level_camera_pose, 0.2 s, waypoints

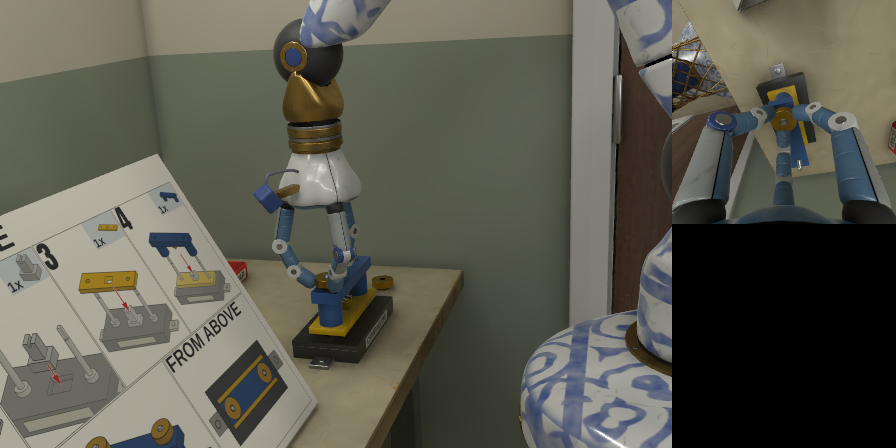R -34 313 847, 0 100 0, -42 0 91, 22, tips 0 -19 145, 17 9 145, -17 9 146. Base. Camera 408, -2 29 96, 100 7 0
R492578462500600500458500591022t500500500i500500500m500500500 B500500500

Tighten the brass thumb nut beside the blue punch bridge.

R491578462500600500484500599008t500522488i472486481m527483480
